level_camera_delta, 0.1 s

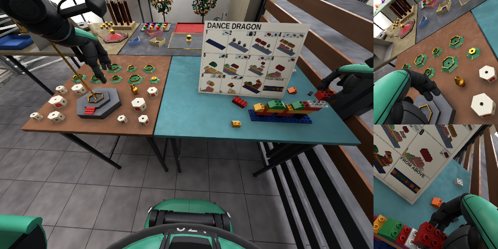R 498 308 345, 0 100 0, 7 0 100, 26, tips 15 25 124, 24 65 125, 6 66 125, -10 42 56, -22 42 51. L -264 225 365, -1 100 0, 23 0 -97, 60, tips 15 -9 125, 23 -84 126, 6 -84 125, -10 -41 66, -22 -39 60. Base. Head 3 44. Camera 1225, -1 82 57, 100 1 0

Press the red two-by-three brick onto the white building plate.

R500512502500501500486t503529490i498485495m499486494r500500500l500500500 L500500500500500500501t500499500i500500500m500500500r500500499l500500500 B500500500
